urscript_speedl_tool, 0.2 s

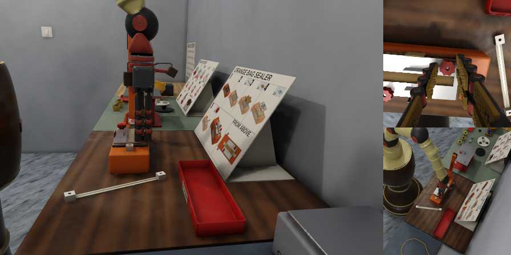R -127 221 700, 0 100 0, 30 0 -95, 31. Base. Camera 312, 1 28 96, 100 -5 0

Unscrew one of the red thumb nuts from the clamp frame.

speedl(in_tool([0.000, 0.000, 0.000, 0.01, -0.01, 0.03]), a=5)
rq_move(221)
set_base([0.000, 0.000, 0.00])
